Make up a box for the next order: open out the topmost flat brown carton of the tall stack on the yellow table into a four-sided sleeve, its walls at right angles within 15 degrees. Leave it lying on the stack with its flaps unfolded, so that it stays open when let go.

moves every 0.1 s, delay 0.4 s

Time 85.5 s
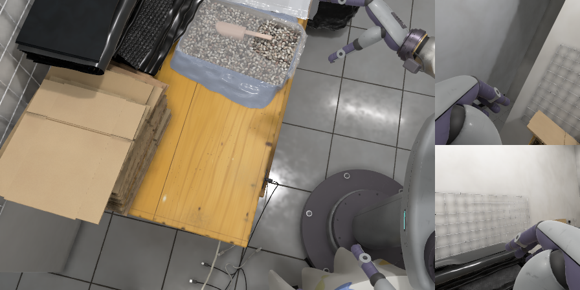C573 R558689371419557513481454587105t516488636i528615637m506616638r482616634 L545675246442547566579514559106t517512636i528385637m505384638r482384634

hold
Rt500498500i500503499m500501500
Rt500491496i501512494m500507496r500503498
Rt499482491i502520488m500516490r499508495
Rt502477485i503523483m500523484r498517489
Rt501481486i502516486m500520483r497524482
Rt503489489i501508491m500511489r498517486
Rt501495494i501505494m500507493
Rt498498497m500504496r499506494
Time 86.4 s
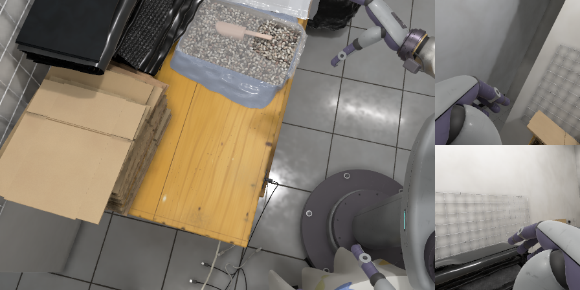C573 R558689371419557513481454587105t516470627i531634626m506632628r481625628 L545675246442547566579514559106t517512636i528385637m505384638r482384634

Rt498499498 Li500501500r500501500
R495503498501498500500 L494502504498501500500t500494501i499506501m500506500r501506500
R486509496503496499500r500501499 L486505509494503500500t500489501i499511501m500512500r501512500
R475516493505493498500 L475508516490506500500t500488501i499513500m500512500r501512500
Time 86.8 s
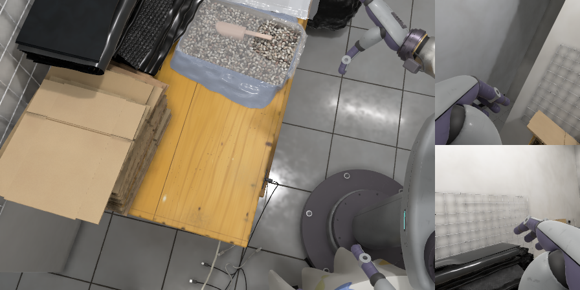C573 R558689371419557513481454587105t518459616i532644615m505645616r480643614 L545675246442547566579514559106t517512636i528385637m505384638r482384634

R467520489506490498500 L465512522487508501500t500488500i499511500m500512500r501512500
R461524487507489498500 L458515527485509502500t500489500i499510500m500512500r501512500
R460525487508488498500 L456515528484509503500t500489500i499512500m500512500r501512500
R460525487508488498500 L456516528484508505500t500489500i499511500m500512500r501512500
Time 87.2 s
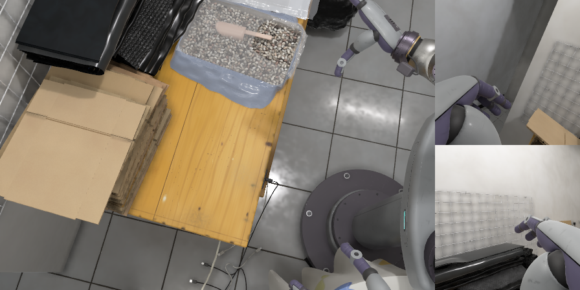C573 R552692369419557510475450583105t517459615i532645615m506646614r479646611 L540677250445552565582519554090t517502637i527396638m505395638r483395634

R459525487508488498500 L455517529485508506500t500490500i499510500m500512500r501512500
R460525487508488498500 L456518528486508507500t500491500i499510500m500511500r501510500
R460525487508488498500 L456518528487508507500t500491500i499505500m500505500r500505500
R460525487508488498500 L456518528489508508500t500497500i500505500m500503500r500503500
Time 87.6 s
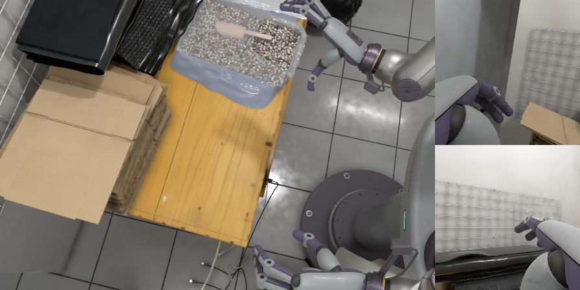C573 R535703363420559503460443571105t517459615i532645615m505646614r479646611 L521685261451565558587533536062t517488637i526411638m505410638r485410634

R459525487508487498500 L456520527490508508500t500497500
R460524488507488499500 L457520526491507509500t500498499i500504499m500502499
R460525488507488498500 L456521525492507510500t500492498i500505499m500503499
R460525487508488498500 L456522525493508510500t500499500i500499500m500501500
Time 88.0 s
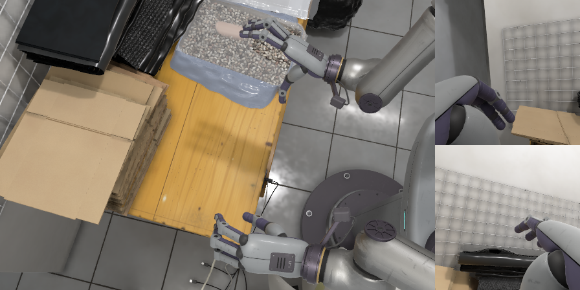C573 R517715357422563496446437555105t517459615i532645615m505646614r479646611 L501693273451572550587547517042t517478637i525419638m505419638r486419634

R460525487508488498500 L456524524494508510500m500499501
R460526488508488498500 L457524523495508510500
R460525488508488499500 L457525522495508511500i500499500m500499500
R460526487508488499500 L457527521496508512500
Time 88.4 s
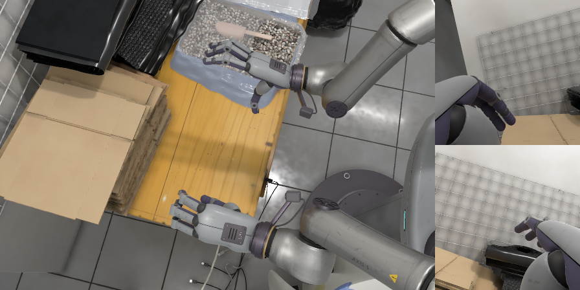C573 R500727351426566489435434537105t517459615i532645615m506646614r479646611 L482703285448572547581559500034t517473636i525424638m506422637r486420634

R460526487508488498500 L457529520497508512500
R464524489507489498500 L461527517498507512500
R468521490506490499500 L466525513499506511500
R475516492505493500500 L475521509499505509500
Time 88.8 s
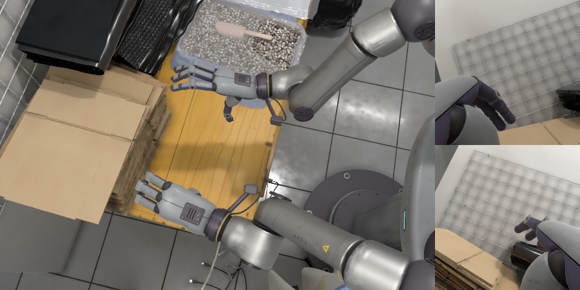C573 R483739345431570484428432516105t517459615i532645615m505646614r479646611 L463714295443567548570570484039t517476637i525421638m506420638r486420634

R483511495503495500500 L482516505499503507500
R490505497502497500500 L490508502
hold
L499500499501500501500
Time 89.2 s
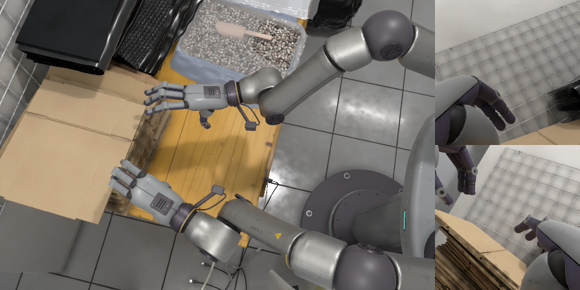C573 R469749340435574481425434499105t517459615i532645615m505646614r479646611 L448725301439560551557578475039t517476637i525421638m505420638r486420634

hold
L500500500500500500500
hold
R498501500 L500500501
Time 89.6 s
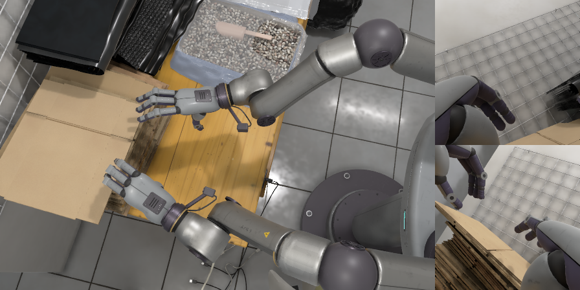C573 R467750340436574480425434495105t517459615i532645615m505646614r479646611 L446727302437558552554581475039t517476637i525421638m505420638r486420634

R491507499499500501500 L502503506500500502500
R484514498499500503500 L503507512501500504500
R480521498499501504500 L505511517501500505500
R480524497500501504500 L506513518501500506500
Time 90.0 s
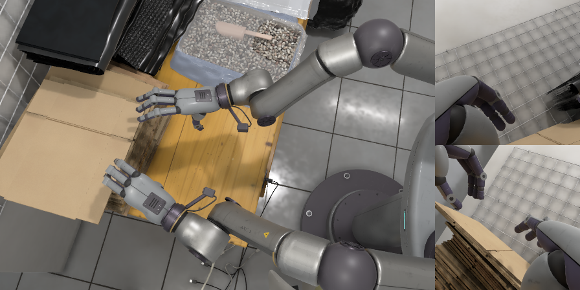C573 R467750340436574480425434496105t517459615i532645615m505646614r479646611 L446727302437558552554581475039t517476637i525421638m505420638r486420634

R484526497500501504500 L505514519501500506500
R488525497499501504500 L504515519501500506500
R493522498499500503500 L502513518501500505500
R496518498500500503500 L498512514501499505500
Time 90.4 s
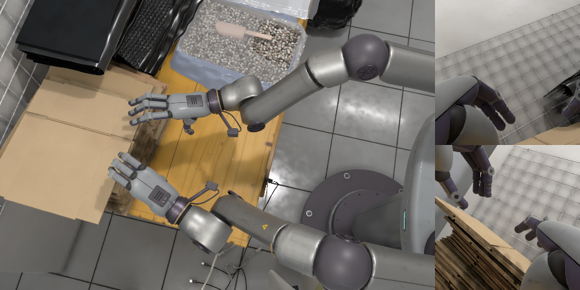C573 R459758338432571480428431497105t517459615i532645615m505646614r479646611 L447730309433553553547585475039t517476637i525421638m505420638r486420634

R498513498 L493509511500499504500
R499509498 L490506508500500503500
Ri500499500 L490502505501500503500
R500503500500500500500m500499501 L492502503501500503500
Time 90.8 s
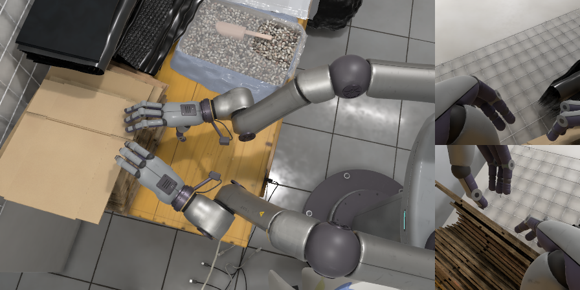C573 R455768337429568480431427498105t517459615i532645615m506646614r479646611 L448736316429546553540589477039t517476637i525421638m505420638r486420634

Ri500497501 L494501502
Rm500498502 L495500501500500501500
Ri500497502 L497500501500500501500
Rm500497502
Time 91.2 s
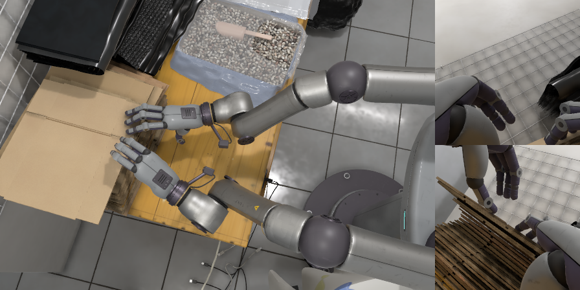C573 R455770337428566480433426498105t517459615i532646613m506647614r479646611 L444738319427543553536590477039t517476637i525421638m505420638r486420634

hold
Ri500497502
R500503499
R500505499i500497503 L499500500
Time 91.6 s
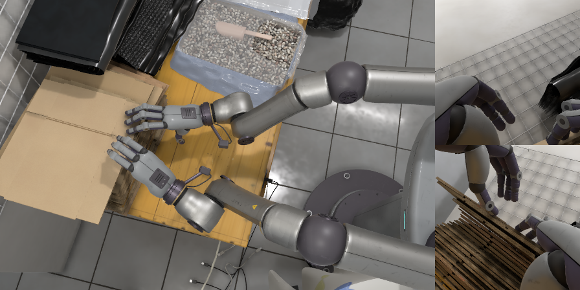C573 R455770337428566480433426498105t517459615i532645613m505647614r479646611 L442738319426542553535591477039t517476637i525421638m505420638r486420634

R500507499 L498499500
Rm500497502 L498498501
R501506499m500496502 L499496501
Ri499495503 L499494501
Rm500495502 L499492502
L498491502
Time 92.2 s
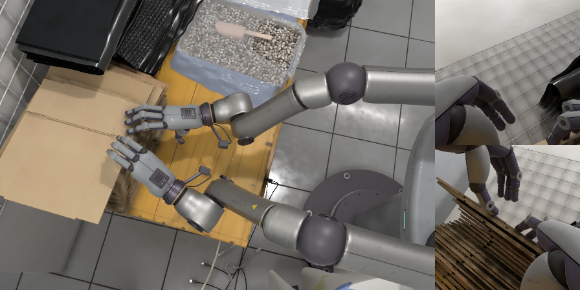C573 R454770337427565480433425498105t517459615i532646613m506647614r479646611 L442737319426542553535591477040t517477637i525421638m505420638r486420634

Ri499495504 L496489503t499499499
Rm500495503 L495488503
L494488504t499499500
L493490504t499499500
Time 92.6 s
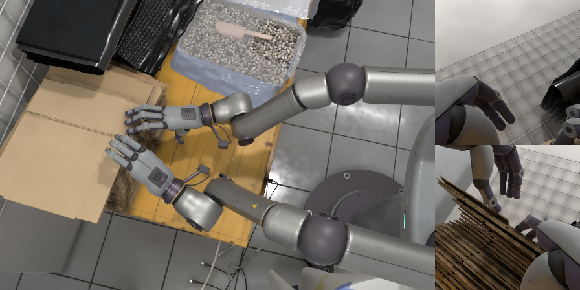C573 R454770337427565480434425498105t517459615i532646613m506647614r479646611 L442734320426542553535591477040t517477637i525421638m506420638r486420634

Ri499494504m500495503 L493492502
L497496495500500499500t499499500
L499500486499499498500
Rm500495503 L497504475498499495500
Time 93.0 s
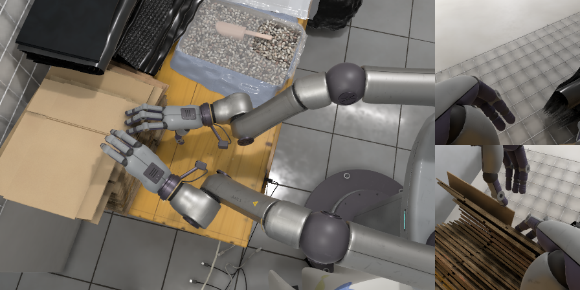C573 R454770337427565480434425498105t517459615i532645614m505646614r479646611 L439729321427542553535591477040t517477637i525421638m505420638r486420634

L492506466498499492500t501501500
Rm500495503 L485506459497499490500
L480504457497499489500
L478501460497499489500
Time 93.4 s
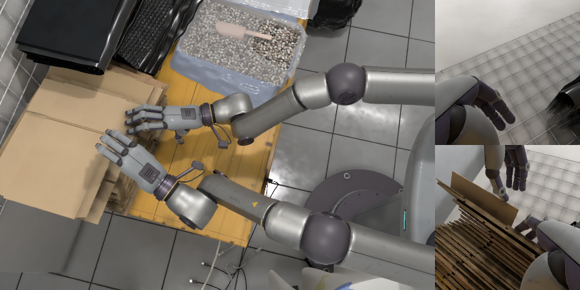C573 R454770337427565480434425498105t517459615i532645614m506646614r479646611 L438728318427544552538590477038t516476637i525421638m506420638r486420634

L480499467497499491500
L484499476498498494500
L489499485499499496500
L494500493
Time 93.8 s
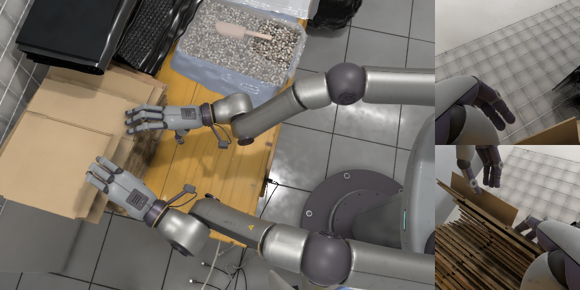C573 R454770337427565480434425498105t517459615i532645614m506646615r479646611 L432731300434557549551582474039t517477637i525421638m505420638r486420634

hold
hold
hold
hold
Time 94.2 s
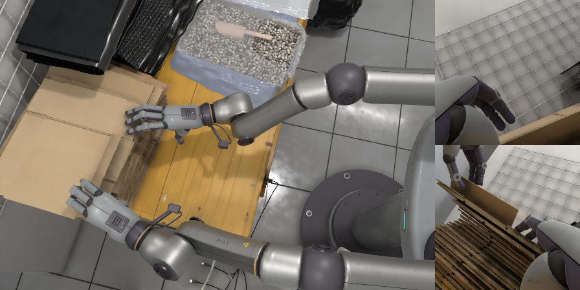C573 R454770337427565480434425498105t517459615i532645614m506646615r479646611 L426731290439564547559576473040t517477637i525421638m506420638r486420634

hold
L500501501
hold
L500500501
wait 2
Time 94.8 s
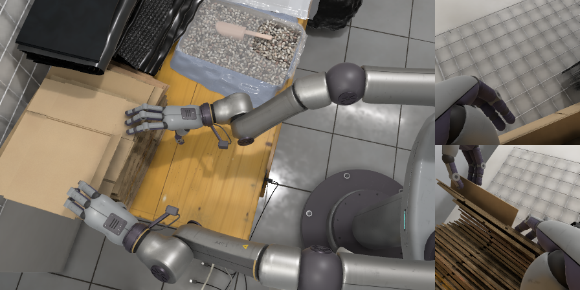C573 R454770337427565480434425498105t517459615i532645614m505646615r479646611 L426731290439564547559576473040t517477637i525421638m505420638r486420634

R501501500 L500501500t500497500i500503500m500503500r500504500
R502496500 L501502499t500496500i500505500m500505500r500505500
R502494496 L501502499t500496500m500505500r500505500
R501494491 L501502499t500496500i500505500m500505500r500505500
R502495480 L502502499t500497500i500505500m500505500r500505500
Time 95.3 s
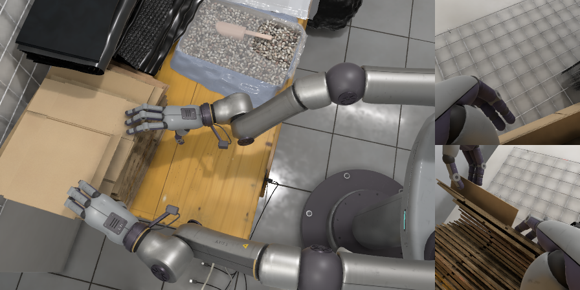C573 R454770337427565480434425498105t517459615i532645614m505646615r479646611 L426731290439564547559576473039t517477637i525421638m506420638r486420634

R501495470i500500501m500501499 L502502499t500497500i500505500m500505500r500505500
R498495463i500501500m500504498 L502501499t500497500i500505500m500505500r500505500
R495495461i500503498m500504498 L502502499t500496500i500505500m500505500r500505500
R492496465i500504497 L501501499t500496500i500505500m500505500r500505500
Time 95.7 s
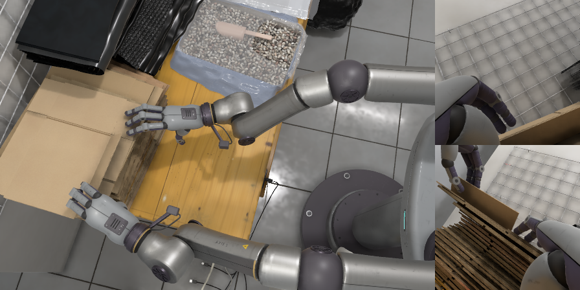C573 R455767334428566480432426498105t517459615i531640617m506642617r479646611 L426732290439564547559576473028t517472637i524427638m506427638r486427634

R489498472m500501499 L501502500t500496500i500505500m500505500r500505500
R488500481 L502503500t500496500i500505500m500505500r500505500
R489502490 L502502499t499496500i500505500m500505500r500505500
R493504496 Lt499496500i500501500m500505500r500505500
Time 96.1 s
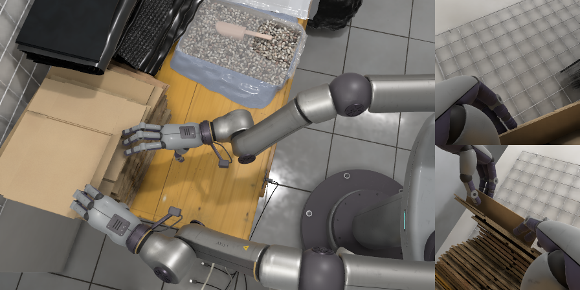C573 R454765318428567480432427498105t517459615i532642616m505645615r479646611 L427732290439564547559576473018t517468637i524433638m505433638r487433634

R497506499 Lt500496500i500499500m500505500r500505500
R499506500 L500501500t500495500m500504500
R500506499 Lt500495500
R500505499m500499501 Lt500498499i500502499
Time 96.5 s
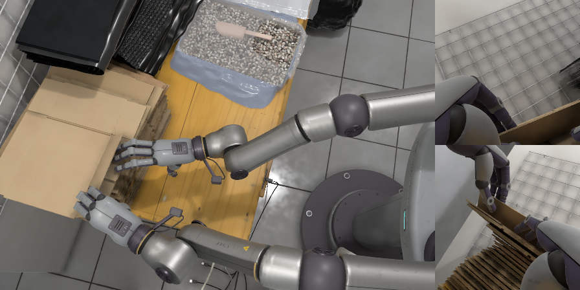C573 R449766311429567480432427498105t517459615i532644615m505646615r479646611 L428733289439564547558576473007t517463637i523439638m506439638r487440634

R500504500i500498501 Lt501493497i500506498m500503498r500503499
Ri500497501m500498502 Lt502487495i499509497m500505497r500504498
Ri500497502m500497502 Lt502485495i499508497m500506497
Ri500497502
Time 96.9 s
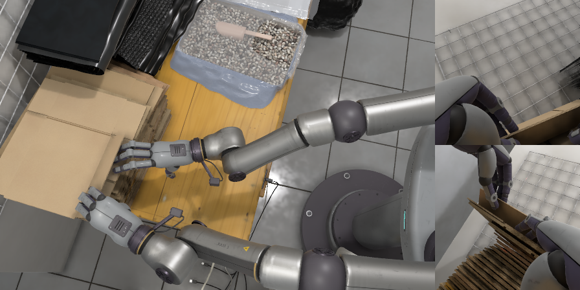C573 R449767311428566480433426498105t517459615i532646613m505647614r479646611 L428733289439564547558576473003t516459637i523438638m506442639r488443634

Ri500497503
Ri500496503m500496502
hold
Rm500496503
L500500499
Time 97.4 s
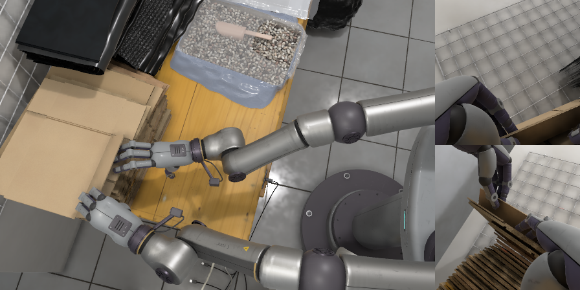C573 R449767311427566480433426498105t517459615i532646613m506647614r479646611 L428733289439564547558576472000t517458636i523443636m506443638r488443634

hold
Ri500496503
Rm500496502
hold
L500498500
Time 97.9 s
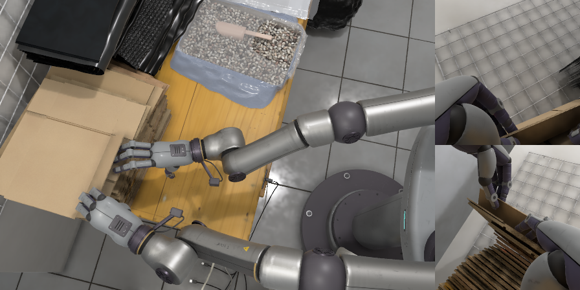C573 R449767311427566480433425498105t517459615i532645614m506646615r479646611 L428733289439564547558576472000t517458636i523443636m506443638r488443634

L500495500
L500491501
L501487502
L502484503501500501500
L503482505501500503500
L504482507501500504500
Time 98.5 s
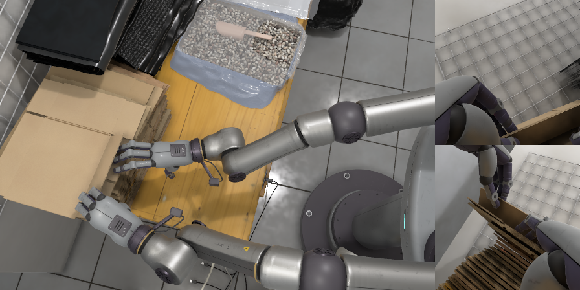C573 R449767311427566480433425498105t517459615i532645614m505646615r479646611 L428731290439564547558576473000t517458636i523443636m505443638r488443634

L505483508502500506500
L506486509502501507500
L507487512502501507500
L507489514503501508500t500488496m500506497
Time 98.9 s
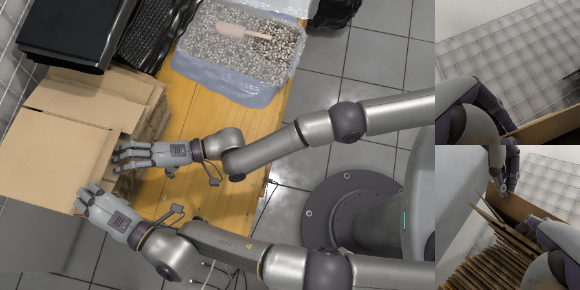C573 R449767311427565480434425498105t517459615i532645614m506646615r479646611 L429724292437561548555579473000t517458636i523443636m506443638r488444634

L507492515503501508500
L508495517502502509500
L508496520502502509500
Ri500497503 L508499520503501509500
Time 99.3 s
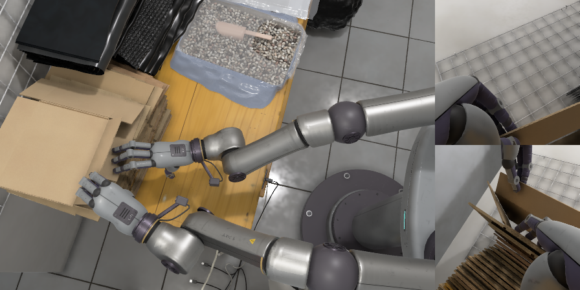C573 R449767311427565480434425498105t517459615i532644614m506646615r479646611 L431718297431551550546586476000t517457636i523442637m505443638r488444634

L508501520503501509500
L507504520503502508500
L506505519502502507500
L504506516502501506500
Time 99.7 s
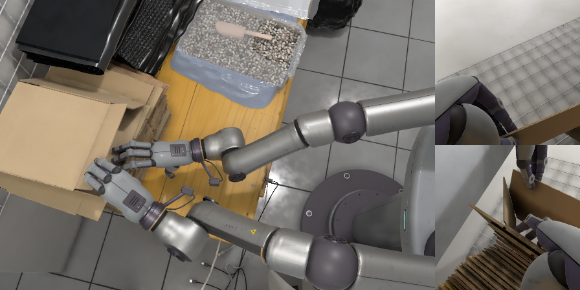C573 R449767311427565480433425498105t517459615i532644614m505646615r479646611 L435715304425539553533592478000t516458636i523443636m506443638r488444634

L503506512502501505500
L503506510502501504500
L502505507501501503500
Ri500496502 L501504505t502486495i500504499r500503499
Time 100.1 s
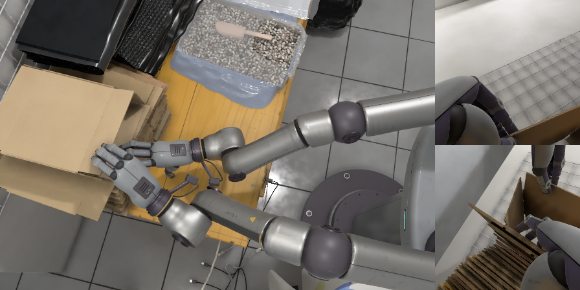C573 R449767311427566480433426498105t517459615i532645615m506646615r479646611 L437715312422529556521596480000t516458636i523443636m506443638r488443634

L499503502501500500500
hold
hold
hold
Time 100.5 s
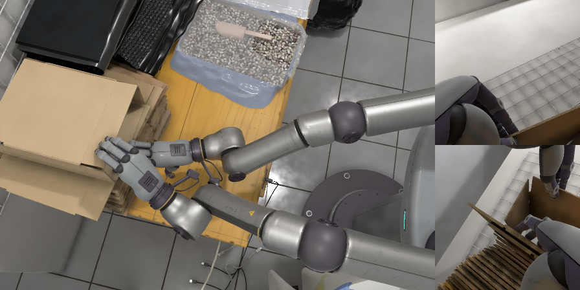C573 R449767311427566480433426498105t517459615i532645615m505646615r479646611 L438716315421524557515597481000t516458636i523443636m505443638r488443634

R501503499i500497502 L500502501t501493498i500502499m500503498r500502499
R501502499 L500502502t500501500i500500499m500501500r500501500
R501502499 L500502502i500499500m500499500r500499500
R501501499 L501502502t500501500i500498500m500498500r500498500
R501498500 L503500499500500499500t500501500i500497501m500497500r500497500
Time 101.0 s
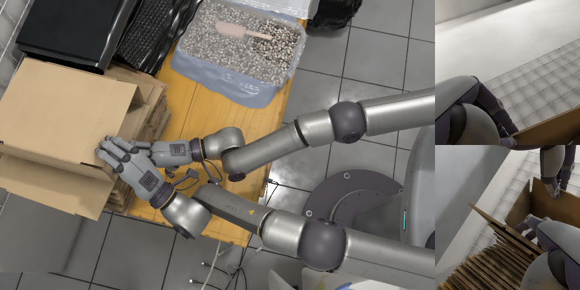C573 R449767311428566480433426498105t517459615i532644614m506646615r479646611 L438716315421523557515597482000t516458636i523444637m505443638r488443634

R502495500 L506498495499500498500t500502500i500497501m500497500r500497500
R506494503m500498501 L510496491499500497500t500508500i501491501m500489500r499492499
R510493507i500499500m500500501 L513494488499500496500t501513500i501485501m500486499r499487500
R517494511i500502499m500502499 L517493485499499496500t501516500i501484500m500483499r499485500
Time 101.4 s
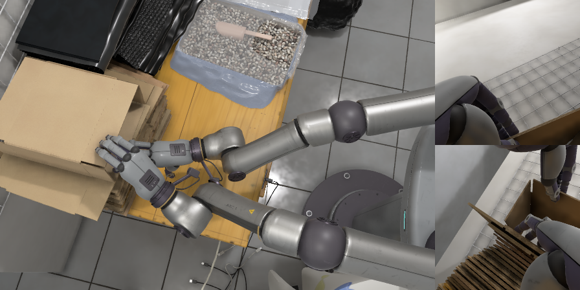C573 R449767311428566480433426498105t517459615i532644615m505645615r479646611 L439716316421523557516597482003t516461637i523442636m506441638r488441634

R525495512i500503498m500503498 L519491482498499495500t500518500i502481501m500483500r498483500
R529497513 L519490481498500494500t500518500i502481500m500482500r498481500
R529498512 L519489479498500493500t500512500i501485500m500486500r499485500
R529499512 L519489479498499493500r499491500
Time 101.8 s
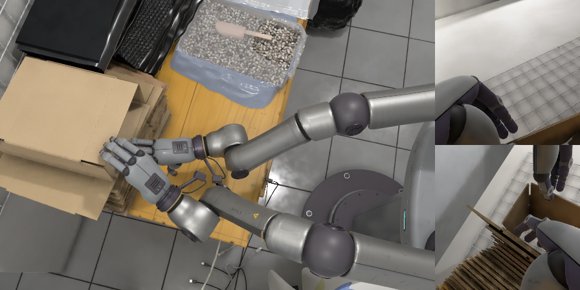C573 R452764313428567480432426498105t517459615i532641616m506643617r479646611 L444715312422528556520596481025t516471637i524430638m505428638r487430634

R529500512 L518488479498499494500
R527501512 L516489481498500494500
R526500511 L514489482499500495500
R520500508 L511492487499499496500
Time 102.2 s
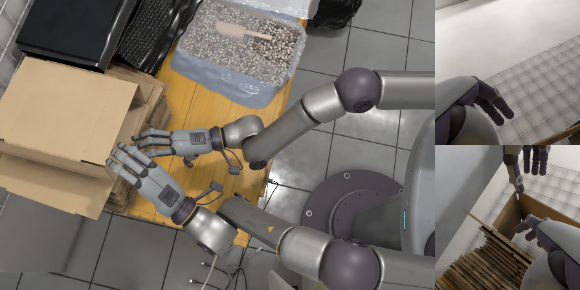C573 R464763319428566480433426498105t517459615i532644614m506646615r479646611 L453711303424536555529593479065t516490637i526408638m505408638r485409634

R513500505 L507495491
R506501503 L503497496499500499500
hold
hold
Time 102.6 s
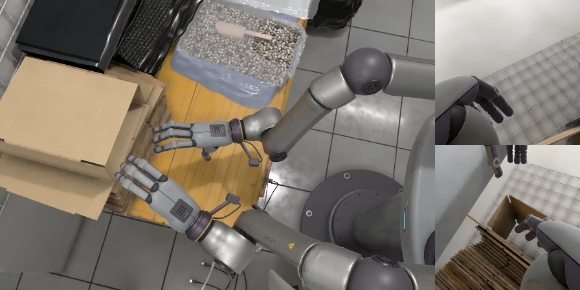C573 R476762324428567480432426498105t517459615i532644614m505646615r479646611 L460706295427543553537590477068t517491637i526407638m505406638r484407634

hold
L500500500
hold
hold
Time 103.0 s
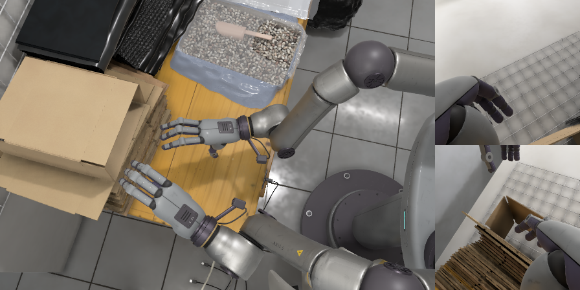C573 R479763325428567480432426498105t517459615i532644614m506646615r479646611 L461706294427545552538589477068t517491637i526407638m505406638r484407634

hold
hold
hold
hold
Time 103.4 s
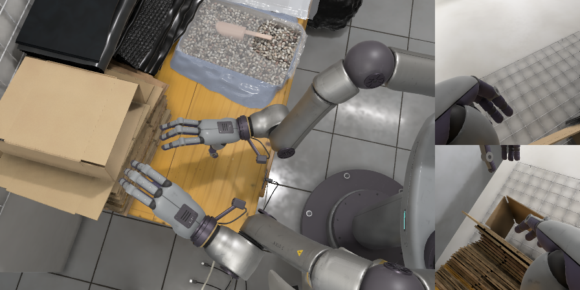C573 R479763325428567480432427498105t517459615i532644614m505646615r479646611 L461706294427545552538589476068t517491637i526407638m505406638r484407634

hold
hold
hold
hold
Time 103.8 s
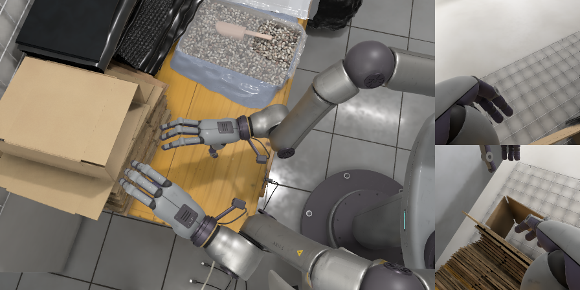C573 R479763325428567480432427498105t517459615i532644614m505646615r479646611 L461706294427545552538589477068t517491637i526407638m505406638r484407634

done
